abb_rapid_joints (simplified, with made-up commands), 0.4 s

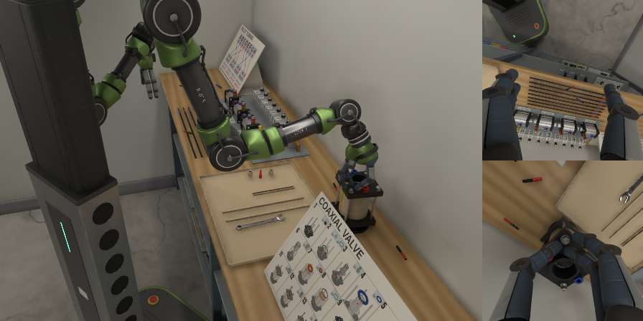R joints 36 12 95 -27 -79 -136, 456 -553 1050, -1 2 -100, -15 99 2, 8, tips 0 -10 145, 12 24 151, -12 8 147. L joints 7 -6 131 -34 -99 -135, 414 320 1136, 0 0 -100, 42 91 0, 126, tips 0 75 145, 12 -74 147, -12 -74 147. Torso joints 830. Base. Camera -518 -900 1780, 65 52 -55, 63 -78 1
T_ROB_R: MoveAbsJ [36.2,11.9,95.0,-27.0,-78.9,-136.4], v10, fine, tool0;
T_ROB_R: g_MoveTo 8.2;
T_ROB_R: Set_thumb [0.0,-9.5,145.2];
T_ROB_R: Set_index [11.5,23.8,150.8];
T_ROB_R: Set_middle [-11.5,7.9,146.8];
T_ROB_L: MoveAbsJ [6.7,-5.6,130.5,-33.6,-99.2,-134.9], v10, fine, tool0;
T_ROB_L: g_MoveTo 126.1;
T_ROB_L: Set_thumb [0.0,75.2,145.4];
T_ROB_L: Set_index [11.5,-74.1,146.5];
T_ROB_L: Set_middle [-11.5,-74.1,146.5];
Set_torso [829.5];
Set_base [0.0,0.0,0.0];

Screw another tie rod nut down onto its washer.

T_ROB_R: MoveAbsJ [34.4,14.1,90.3,-36.2,-86.9,-116.8], v100, fine, tool0;
T_ROB_R: g_MoveTo 0.8;
T_ROB_R: Set_index [11.5,6.6,146.1];
T_ROB_R: Set_middle [-11.5,8.0,146.7];
T_ROB_L: MoveAbsJ [6.7,-5.5,130.3,-33.6,-99.2,-134.9], v10, fine, tool0;
Set_base [-0.1,-0.1,0.0];
